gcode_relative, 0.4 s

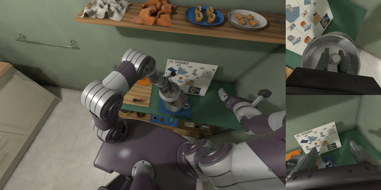R 403 -324 449, 87 -5 -50, -7 -100 -2, 94. L 472 -47 258, 30 -59 -75, -89 -46 1, 27. Base. Camera 4 21 924, 46 16 -87, 32 -95 0

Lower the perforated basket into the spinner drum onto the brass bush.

T1 G91 G1 X0.3 Y-1.2 Z-0.4
T2 G91 G1 X7.7 Y-57.0 Z-14.1 A0.3 B0.7 C0.0 S0.0
